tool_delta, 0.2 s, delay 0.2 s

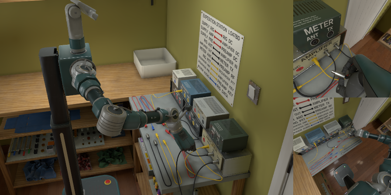R 191 939 1110, 13 89 44, 60 28 -75, 3, tips 18 34 106, 18 59 108, 6 45 63, -10 42 56, -22 41 51. Base. Camera 1031, -1 51 86, 100 1 0

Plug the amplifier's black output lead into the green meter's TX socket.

R522542464496507543497t502521488i505479486m500500500r500500501l501499501 B500500500
